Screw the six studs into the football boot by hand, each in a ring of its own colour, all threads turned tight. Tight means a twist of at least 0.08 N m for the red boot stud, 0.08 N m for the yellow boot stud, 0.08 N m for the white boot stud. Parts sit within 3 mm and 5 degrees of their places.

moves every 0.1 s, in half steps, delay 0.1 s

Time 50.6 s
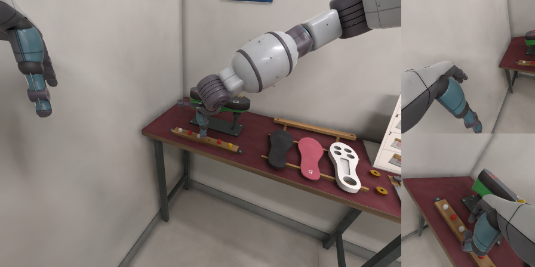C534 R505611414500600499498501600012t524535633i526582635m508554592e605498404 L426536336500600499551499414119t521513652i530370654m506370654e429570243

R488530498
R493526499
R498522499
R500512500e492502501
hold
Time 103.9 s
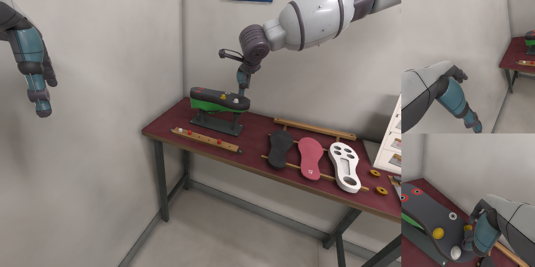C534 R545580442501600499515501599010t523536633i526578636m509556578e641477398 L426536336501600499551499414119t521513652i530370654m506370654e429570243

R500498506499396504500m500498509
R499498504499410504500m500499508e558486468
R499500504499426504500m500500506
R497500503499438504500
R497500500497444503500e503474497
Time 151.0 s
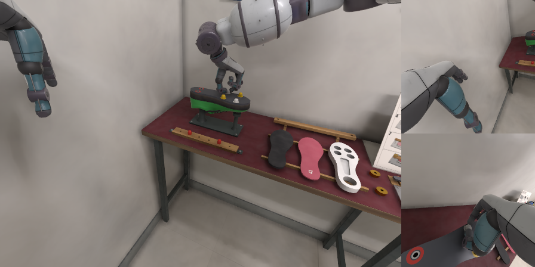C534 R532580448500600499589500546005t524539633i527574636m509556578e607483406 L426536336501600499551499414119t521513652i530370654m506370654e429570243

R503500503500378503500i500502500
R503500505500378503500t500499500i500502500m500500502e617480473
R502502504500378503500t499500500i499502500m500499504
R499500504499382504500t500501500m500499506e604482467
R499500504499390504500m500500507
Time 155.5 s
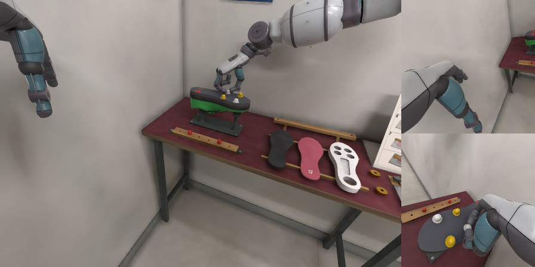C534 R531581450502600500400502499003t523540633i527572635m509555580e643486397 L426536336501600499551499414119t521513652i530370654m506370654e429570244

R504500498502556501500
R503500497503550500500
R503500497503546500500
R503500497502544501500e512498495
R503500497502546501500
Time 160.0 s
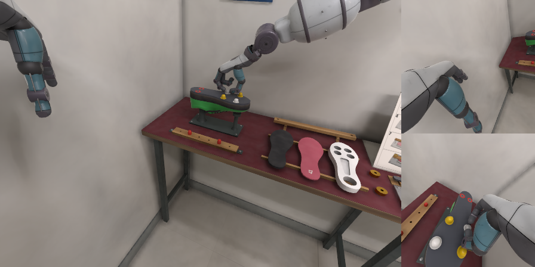C534 R531580449501600500413501549007t525539633i526578635m509554593e644469396 L426536336501600499551499414119t521513652i530370654m506370654e429570244

R499502502499460502500e518560494
R500500500499456502500e518574494
R498498499499448502500e508580496
R498502499499442502500
R496500499499440502500
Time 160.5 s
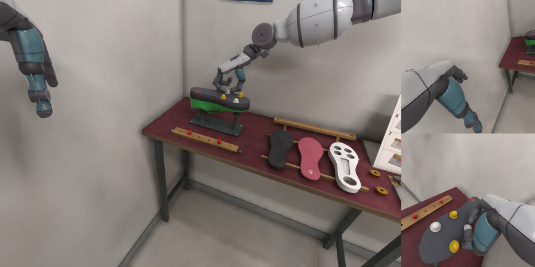C534 R531580449501600500401501511007t524539633i526578635m509554593e647482395 L426537336501600499551499414119t521513652i530370654m506370654e429570243

R496500499499432502500
R497502497498418499500
R496502499498406499500e413526529
R494502498498396499500
R494502498498386499500e375512531
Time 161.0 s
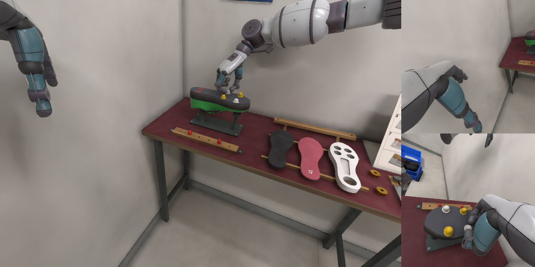C534 R530580449500600501417500444007t524539633i526578635m509554593e635493399 L426536336500600499551499414119t521513652i530370654m506370654e429570244

R495502496500380497500e367502527
R497498497501380496500e367486521
R500500497501380496500
R501498498501380496500e397480507
R504502498502380494500
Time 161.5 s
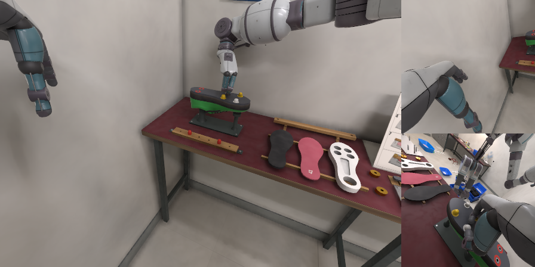C534 R530580448497600500507500400007t524538633i526578635m509554593e606494405 L426536336500600499551499414119t521513652i530370654m506370654e429570244

R504498501504388495500e445472503
R503500500502426494500
R503502503t500502500i500499500
Rt500505500i501495500
R503504503501500498500
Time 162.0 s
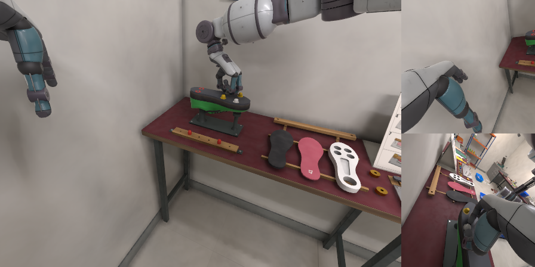C534 R530581447499600500566500424006t524539633i526578635m509554593e594490405 L426536336501600499551499414119t521513652i530370654m506370654e429570243

Rt500499500i500495500
Rt501501499i500498499
Rt501507496i501493496m500500497
Rt502514494i502489494m500499496
Rt502515493i502488494
Rt502515494i502487494m500500496
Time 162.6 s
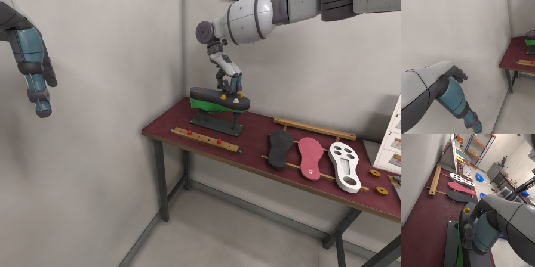C534 R530581447500600500566500425002t524541632i527573634m509554590e594490405 L426536336501600499551499414119t521513652i530370654m506370654e429570243

Rm500500496
R502500501m500500496
Rm500500496
R502502501500508500500
R499502502502548501500m500500496
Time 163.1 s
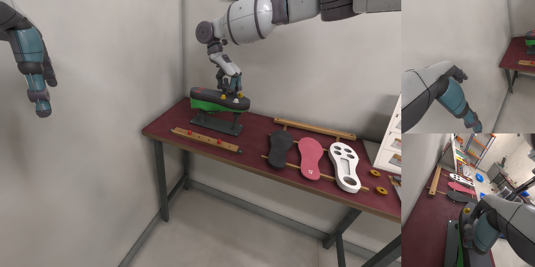C534 R530581447500600500566500424001t523542633i527573635m509554584e594490405 L426536336501600499551499414119t521513652i530370654m506370654e429570243

R497502503502592501500e533518499
R497502503500616500500
R497502503500622500500t503514493i503487493m500501498e581514497
R500502503502624501500
R500502503500624503500e625500485
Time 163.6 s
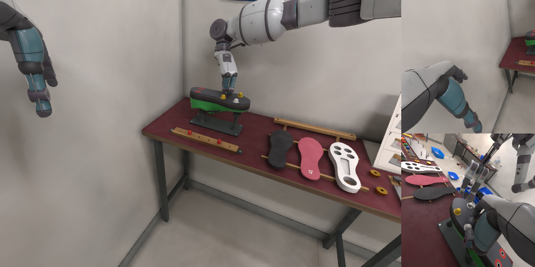C534 R530581448501600501497501400001t523542633i527573635m509554580e604493405 L426536336501600499551499414119t521513652i530370654m506370654e429570243

R503502503500624503500
R503500503500622503500e632484470
R503500500502610504500
R503500500502600504500e600474469
R503500500500588503500
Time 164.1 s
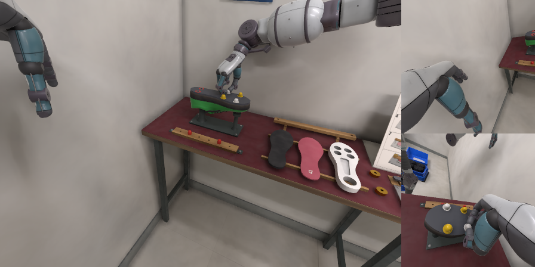C534 R530581450502600500411502454001t522542633i528572635m509555579e634491400 L426536336501600499551499414119t521513652i530370654m506370654e429570243

R501500498500572503500
R501500498502558501500e537466487
R501500498502552501500
R501502498503552500500
R501502498503550500500
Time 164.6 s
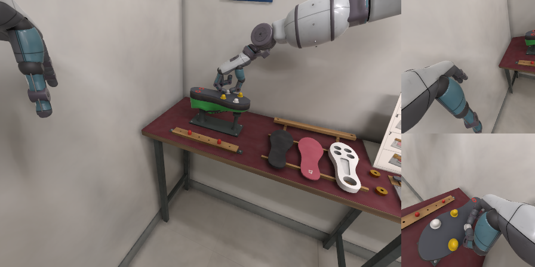C534 R531581450501600499401501515001t522542633i528573635m509555579e646483395 L426536336501600499551499414119t521513652i530370654m506370654e429570243

R501502498500548500500t505515493m500501500
R501502498500546500500
R501502498501546498500
R501502498501546498500
R501502498501550498500
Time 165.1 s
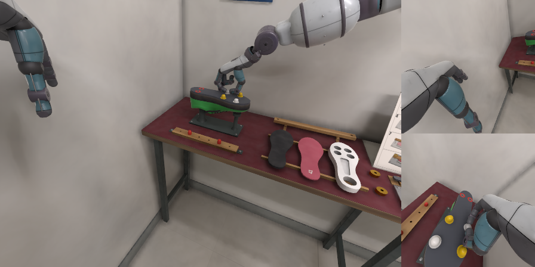C534 R532581450501600499416501555002t523542633i528573635m509556579e648477394 L426536336501600499551499414119t521513652i530370654m506370654e429570243

R501502498503560500500
R501502498503568500500
R501502498502570501500e478520510
R500502497501582498500
R500502497501600498500e433518527
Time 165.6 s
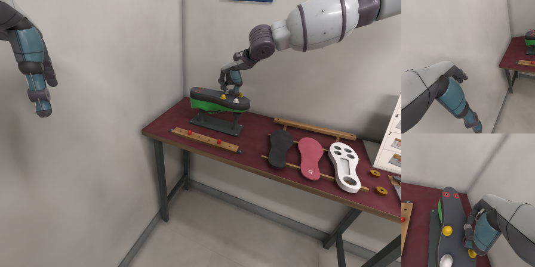C534 R532581449500600499456501590002t524542633i528573635m509556579e647481395 L426536336500600499551499414119t521513652i530370654m506370654e429570244

R498502496501612498500
R498502496500618497500e392522535
R498502496501622496500
R497502497500624494500e382530526
R495502496498624496500
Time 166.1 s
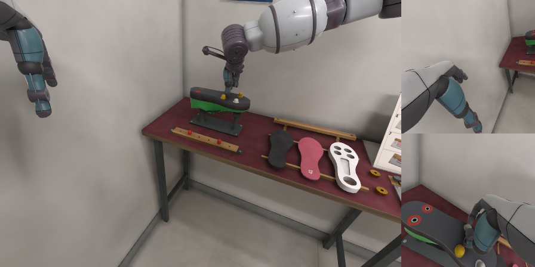C534 R532581448498600500549501587001t521542633i529572635m509556579e627487402 L426536336500600499551499414119t521513652i530370654m506370654e429570244

R494502498498624496500e396538512
R494502498498594496500t510515493
R496502502498546496500
hold
hold
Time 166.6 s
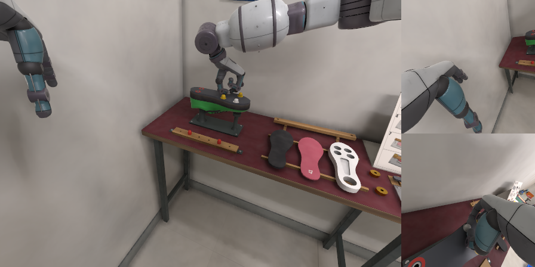C534 R532581447499600500598501521000t518543633i529572634m509556579e608495404 L426536336500600499551499414119t521513652i530370654m506370654e429570244

Rt510514493
Rt505507497i500495497
Rt499500500i500500501
R498500506t500499500i500501500
hold
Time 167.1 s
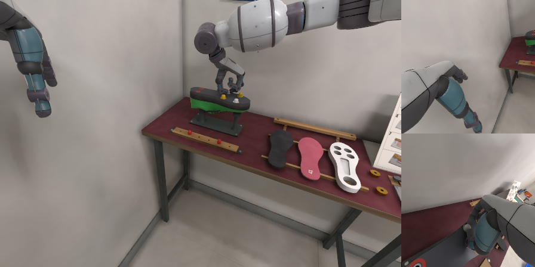C534 R532581447499600500598501520001t517542633i528572635m509556579e608495404 L426536336500600500551499414119t521513652i530370654m506370654e429570243

Rt501499500i500501500
R497502500t501498500i500502500
Rt502494500i500506500m500500501
Rt505491502i499510500m500499507
Rt505494500i498507500m500498509
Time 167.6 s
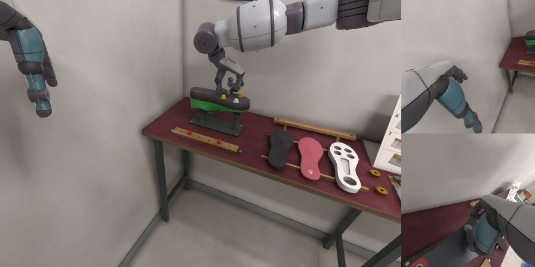C534 R532581447499600500598501520008t519538633i528577635m509555580e607495405 L426536336501600499551499414119t521513652i530370654m506370654e429570244

Rt504498500m500499509
R500498500t502501499m500500507
R500496500t501501500i499500500
R500490500m500500503
R498486499
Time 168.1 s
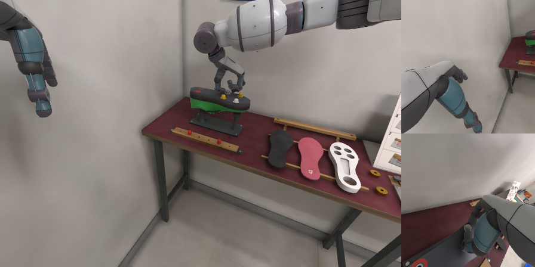C534 R532580447499600500598501520013t524534633i526582635m509554592e607495405 L426536336500600499551499414119t521513652i530370654m506370654e429570244

R491476492500488500500
R477464481500470500500
R453460463500448500500e502466504
R429468445500432500500e490464505
R413486432500422500500e482474503
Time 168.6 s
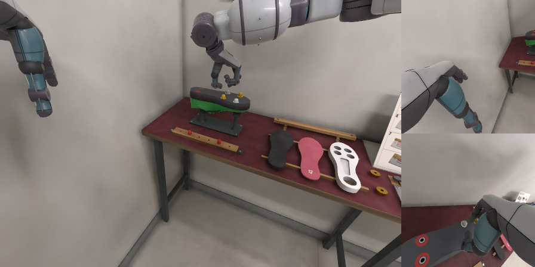C534 R525573442499600500589501545013t524534633i526582635m509554593e608490405 L426536336500600499551499414119t521513652i530370654m506370654e429570244

R407502430500418500500e477484502
R409522431500418500500e477494502
R414544435499418502500e479506500
R429562445499422502500e489516501
R445568459499430502500e498518499
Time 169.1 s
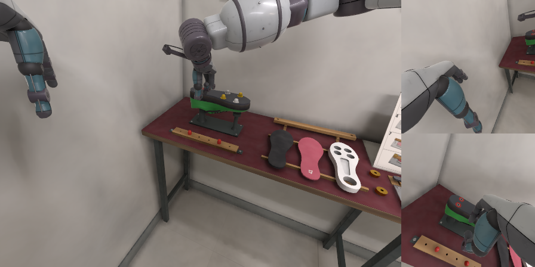C534 R502577425501600500537500593013t524534633i526582635m509554593e602487406 L426536336501600499551499414119t521513652i530370654m506370654e429570243

R466574472497444503500e507526498
R480566486499458504500e511524496
R490576494500476503500e504534495
R495594496500490503500e490550494
R497596497e484552494
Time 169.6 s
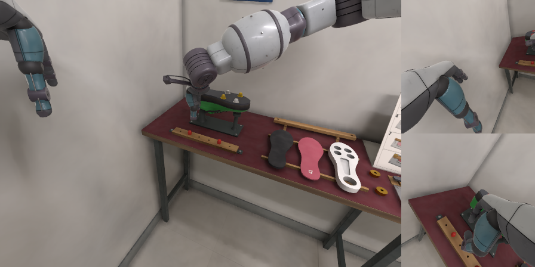C534 R495596419501600500498500600013t524534633i526582635m509554593e601493405 L426536336500600499551499414119t521513652i530370654m506370654e429570243

R499578502e487544494
R500546503e492526494
R502520501
R501506498
hold
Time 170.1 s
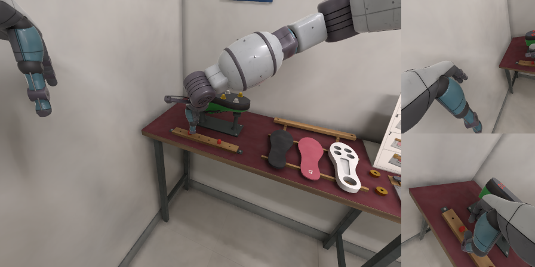C534 R494609419500600500498500600013t524534633i526582635m509554593e598501404 L426536336500600499551499414119t521513652i530370654m506370654e429570243

hold
hold
hold
R500502500
R494510500
R490520499
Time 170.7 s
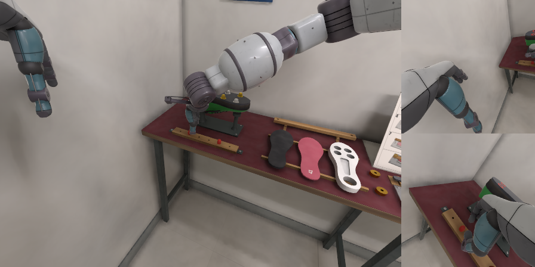C534 R495610419500600500498500600013t524534633i526582635m509554593e598502404 L426536336501600499551499414119t521513652i530370654m506370654e429570243

R489528501
R492530501
R494526500
R499518502
R500508500
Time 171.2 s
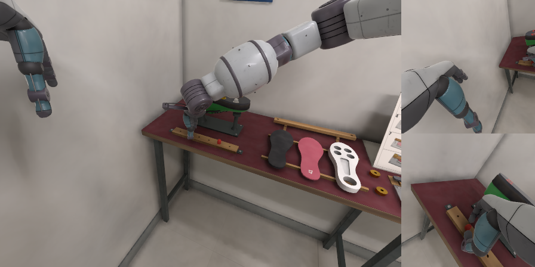C534 R492616419500600499498501600013t524534633i526582635m509554593e594506403 L426536336501600499551499414119t521513652i530370654m506370654e429570243

hold
Ri500500501
hold
hold
R500502500
R500504500
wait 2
Rt500501500i500499500
Rt500505500i500495500
hold
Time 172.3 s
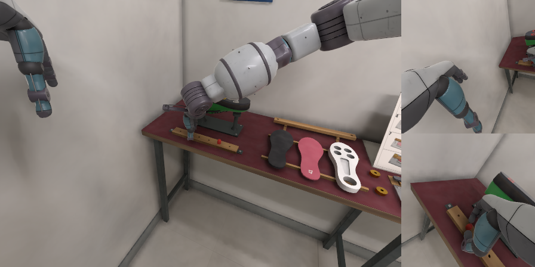C534 R492617419500600500498500600012t524535633i526581635m509554593e594507402 L426536336501600499551499414119t521513652i530370654m506370654e429570243

hold
Ri500496501
Rt500501500i500496501
Rt500501500i500496501
Rt500498500i500500501
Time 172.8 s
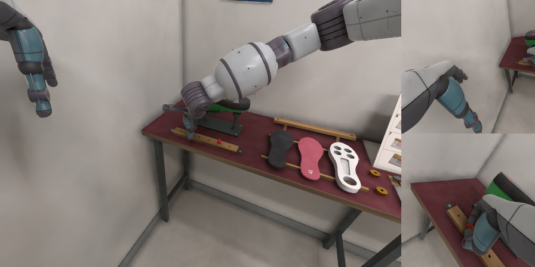C534 R492617419500600500498500600004t524539633i527574635m509554593e594507402 L426536336501600499551499414119t521513652i530370654m506370654e429570243

Rt500501499i500499499m500500499
Rt501503498i501497498m500500497
Rt501505498i501496498m500499496
Rm500500496
Rt500505499i500495499m500500496
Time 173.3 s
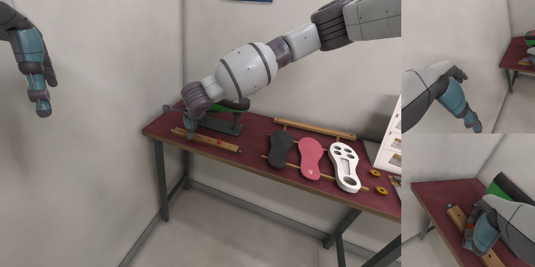C534 R492617419500600500498500600003t524540632i527573634m509553589e594507402 L426536336501600499551499414119t521513652i530370654m506370654e429570243

Rm500500496
Rm500500496
Rm500500496
R500496500m500500496e495492503
R500490500
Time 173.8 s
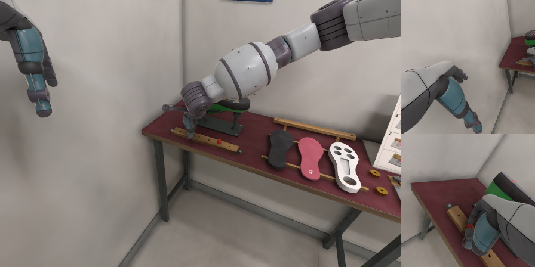C534 R492617419500600500498500600002t524540633i527573635m509554583e594507402 L426536336501600499551499414119t521513652i530370654m506370654e429570243

R498484499m500501497
R498476499500498500500
R500462500500482500500t501506498i501494498
R502448501500462500500m500501499e542452509
R500438503498434499500e562432510
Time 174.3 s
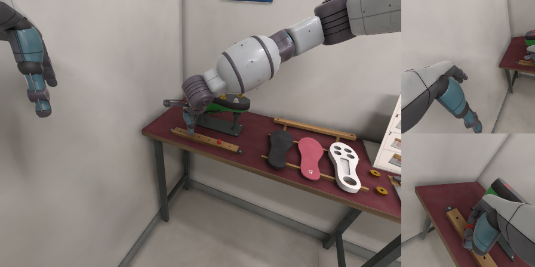C534 R492611419500600500490500599003t524540633i527572635m509555580e596503404 L426536336501600499551499414119t521513652i530370654m506370654e429570244

R500436503497412500500e574424508
R502438504497400500500e576418504
R502440504497402500500e558410499
R500444506497414503500e530408499
R499454507496428502500e501404498
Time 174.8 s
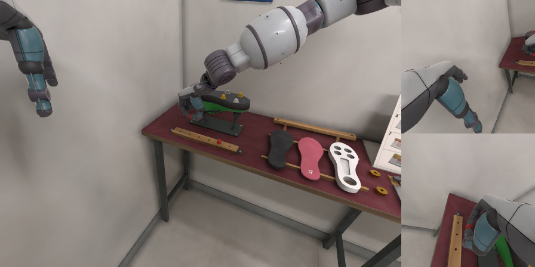C534 R492595420502600501423501564003t524540633i527572635m509556579e611484405 L426536336500600500551499414119t521513652i530370654m506370654e429570244

R499466504496436502500e464392499
R496468507497450500500e444388495
R499478510497468500500e438406492
R500486506497480500500e444428492
R500488506500482500500e455446491
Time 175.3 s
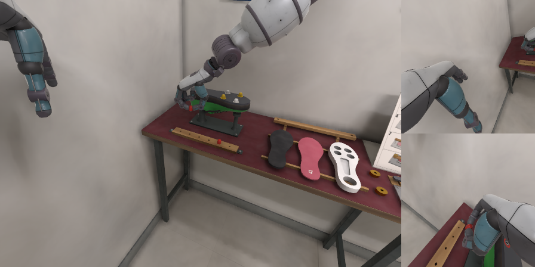C534 R492587421501600500403501525003t524540633i527572635m509556579e604460404 L426536336501600499551499414119t521513652i530370654m506370654e429570243

R500488506500484500500e487480497
R500488506500484500500e521518502
R503496500498482499500e548556509
R502488504498480499500
R502488504497480500500
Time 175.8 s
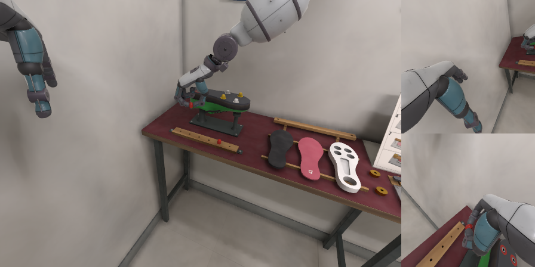C534 R492584422501600501400501510003t524540633i527572635m509556579e604458404 L426536336501600500551499414119t521513652i530370654m506370654e429570243

R502492504499482502500
R499490504500482500500
R499484507500474500500
R501480514499458502500
R503476524499446502500e507566501
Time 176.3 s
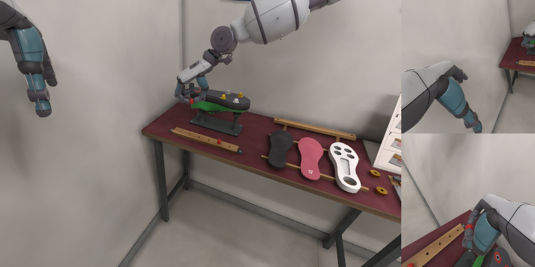C534 R492581424501600500401501489003t524540633i527572635m509556579e614472405 L426536336501600499551499414119t521513652i530370654m506370654e429570244

R502472528499438502500e479550503
R499470536500426500500e449540504
R499472544498414499500e418538507
R499476554498406499500e386530505
R499484560498402499500e361522500
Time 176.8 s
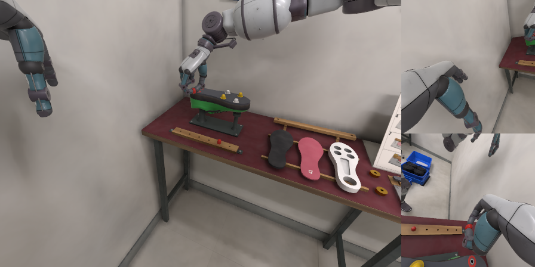C534 R494574433499600500427500432003t524540633i527572635m509556579e607485405 L426536336500600499551499414119t521513652i530370654m506370654e429570243

R501488558501406498500e352516493
R500496552501414496500e354514484
R499498541501430496500e371510480
R499504533502446494500e394510476
R501508530504466495500e422510478
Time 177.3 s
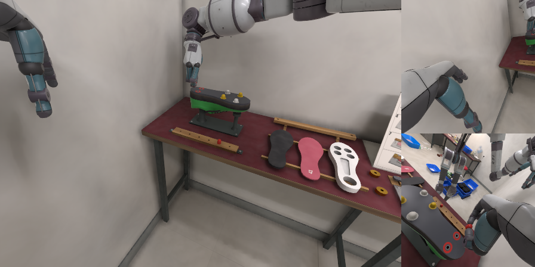C534 R494573445498600499492498400003t524540633i527572635m509556579e574490404 L426537336500600499551499414119t521513652i530370654m506370654e429570244

R502514528504484495500
R503516518503494497500
hold
hold
R499498502503500497500
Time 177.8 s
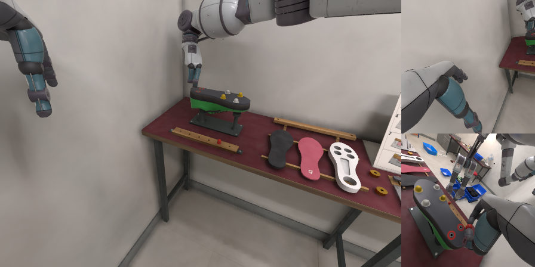C534 R494575450499600499503500400003t524540633i527572635m509556579e562493400 L426536336500600499551499414119t521513652i530370654m506370654e429570243

hold
hold
hold
hold
hold
hold
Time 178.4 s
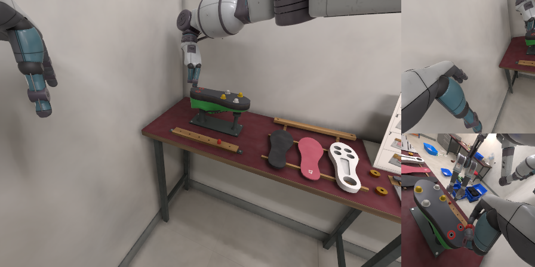C534 R494575450500600500503500400003t524540633i527572635m509556579e561493400 L426536336501600499551499414119t521513652i530370654m506370654e429570243

R511510496
R522518492
R522522492
R513518498
R504512498
hold
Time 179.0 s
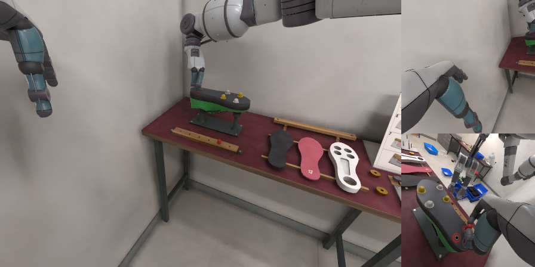C534 R498578449500600501503501400003t524540633i527572635m509556579e566494401 L426536336500600499551499414119t521513652i530370654m506370654e429570243

hold
hold
hold
hold
R500506500
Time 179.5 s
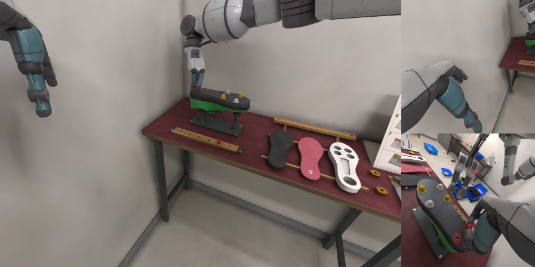C534 R498579449500600500503500400003t524540633i527572635m509556579e567495401 L426536336501600499551499414119t521513652i530370654m506370654e429570243

R498510499
R498512499
R500506500
hold
hold
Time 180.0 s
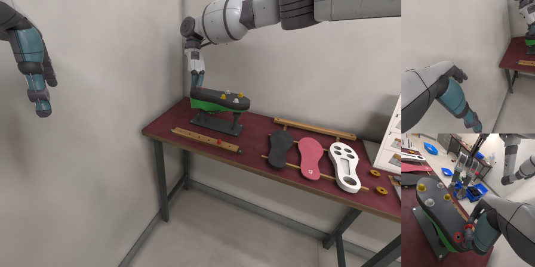C534 R498580449500600500503500400003t524540633i527572635m509556579e566496401 L426536336501600499551499414119t521513652i530370654m506370654e429570243

hold
R499504502500548500500e558494512
R500504503502598501500
R503504505502624501500e658486526
R503502505500624503500
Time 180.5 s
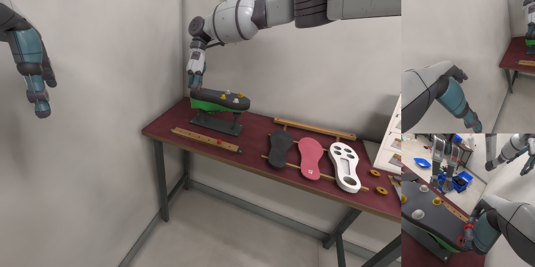C534 R498581449501600501461502408003t524540633i527572635m509556579e577495403 L426537336501600499551499414119t521513652i530370654m506370654e429570244

R502502504500618503500e648472507
R503502503500610503500
R503502503499596504500e602456497
R504502501500580506500
R504502501502570504500
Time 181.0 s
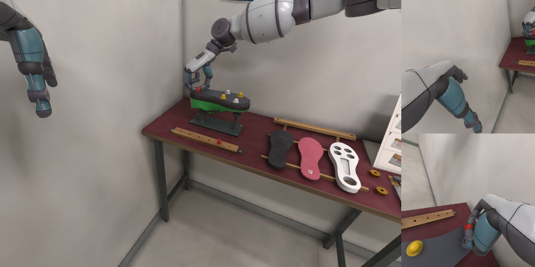C534 R498580451502600500403502478003t523540633i527572635m509556579e609486405 L426536336501600499551499414119t521513652i530370654m506370654e429570243

R504502501502566501500e521430497
R502502501502554501500
R502502501502538501500
R503504500500528500500
R503502500500524500500e473442498
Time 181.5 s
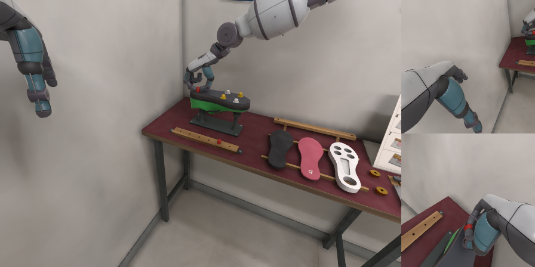C534 R498580451501600500403501524003t523540633i527572635m509556579e614471405 L426536336501600499551499414119t521513652i530370654m506370654e429570243

R502504501500524500500
R502502501501524498500
R503502503501524498500e445432493
R504502501501524498500t503506498e460450492
R504502501500524500500e483476496
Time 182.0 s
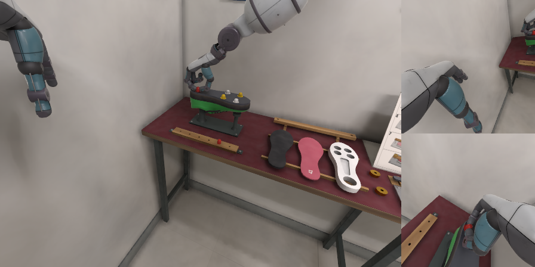C534 R499580451500600500410501544003t524540633i527572635m509556579e604455404 L426536336500600499551499414119t521513652i530370654m506370654e429570244

R503502503500526500500e501496498
R503506500500534500500e532534506
R503502500501544498500e558568509
R503502500503552500500e559584508
R504502501503556500500
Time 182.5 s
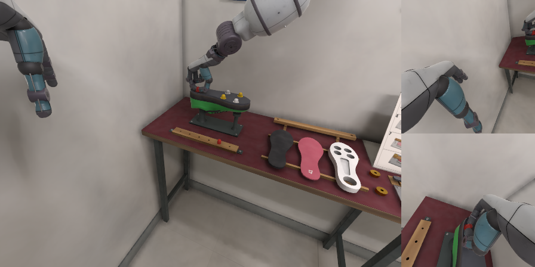C534 R499580450501600499427501569003t525541633i527572635m509556579e607458404 L426536336501600499551499414119t521513652i530370654m506370654e429570243

R504502501503564500500
R503502500501584498500e468526507
R503502497501602498500t500505499i501494497e438520508
R503504497501616498500e411520506
R501502496501622498500
